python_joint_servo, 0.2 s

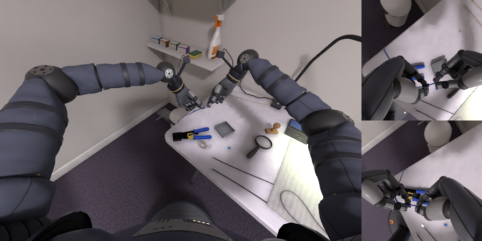R joints 77 33 -65 73 99 -93 54, 553 -115 941, -67 47 -57, 69 11 -72, 0, tips 15 41 125, 17 54 125, 7 45 63, -10 43 56, -22 42 51. L joints 97 23 -102 85 -66 51 -80, 542 -74 938, -39 -81 -44, -59 -15 79, 0, tips 15 -37 124, 16 -55 126, 7 -44 69, -10 -41 61, -21 -40 55. Torso joints 614. Base. Head 2 50. Camera 128 3 1322, 65 3 -76, 4 -100 0
right.servo_j([1.335, 0.579, -1.129, 1.273, 1.734, -1.624, 0.937])
right.gripper.move(0.000)
right.move_thumb(0.015, 0.041, 0.125)
right.move_index(0.017, 0.054, 0.125)
right.move_middle(0.007, 0.045, 0.063)
right.move_ring(-0.010, 0.043, 0.056)
right.move_little(-0.022, 0.042, 0.051)
left.servo_j([1.685, 0.400, -1.777, 1.489, -1.157, 0.892, -1.398])
left.gripper.move(0.000)
left.move_thumb(0.015, -0.037, 0.124)
left.move_index(0.016, -0.055, 0.126)
left.move_middle(0.007, -0.044, 0.069)
left.move_ring(-0.010, -0.041, 0.061)
left.move_little(-0.021, -0.040, 0.055)
torso.move(0.614)
base.move(0.000, 0.000, 0.000)
head.move(0.041, 0.865)

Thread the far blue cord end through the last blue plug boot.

right.servo_j([1.335, 0.580, -1.129, 1.272, 1.734, -1.624, 0.935])
right.move_thumb(0.018, 0.054, 0.121)
right.move_index(0.019, 0.042, 0.121)
right.move_little(-0.022, 0.042, 0.052)
left.servo_j([1.639, 0.457, -1.750, 1.535, -1.163, 0.817, -1.448])
left.move_thumb(0.015, -0.040, 0.123)
left.move_index(0.017, -0.051, 0.124)
left.move_middle(0.006, -0.044, 0.069)
